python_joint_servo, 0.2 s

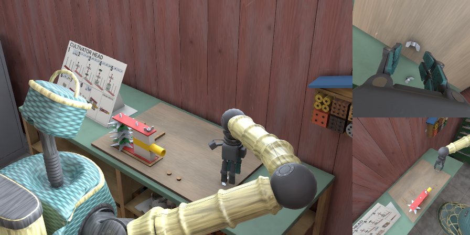R joints 140 53 45 120 -66 -76 -50, 612 -267 65, -1 0 -100, 98 22 -1, 54. Torso joints 471. Camera -588 -949 1194, 67 52 -54, 60 -80 -3
arm.servo_j([2.447, 0.922, 0.792, 2.098, -1.143, -1.330, -0.869])
arm.gripper.move(0.054)
torso.move(0.471)

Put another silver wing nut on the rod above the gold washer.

arm.servo_j([2.436, 0.922, 0.780, 2.107, -1.159, -1.310, -0.860])
